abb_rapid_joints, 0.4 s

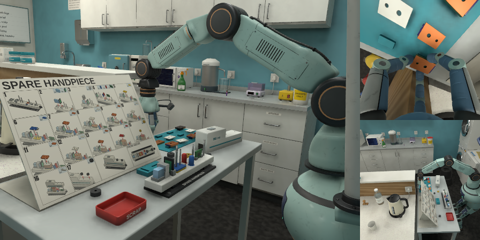R joints 2 46 69 0 58 -92, 613 -24 29, 1 0 -100, 0 100 0, 31, tips 0 -23 146, 22 11 146, -20 11 146. Torso joints 278. Base. Camera -75 800 327, 53 -82 -22, -83 -55 4
MoveAbsJ [2.2,45.9,68.5,0.4,57.5,-92.2], vmax, fine, tool0;
g_MoveTo 30.7;
Set_thumb [0.0,-22.6,145.5];
Set_index [21.9,11.4,146.4];
Set_middle [-19.8,11.1,146.1];
Set_torso [278.3];
Set_base [0.0,0.0,0.0];

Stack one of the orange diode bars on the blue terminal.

MoveAbsJ [2.3,40.2,65.3,0.4,66.4,-92.2], vmax, fine, tool0;
g_MoveTo 16.0;
Set_thumb [0.0,-19.3,144.7];
Set_index [13.3,7.5,143.1];
Set_middle [-12.0,8.0,143.2];
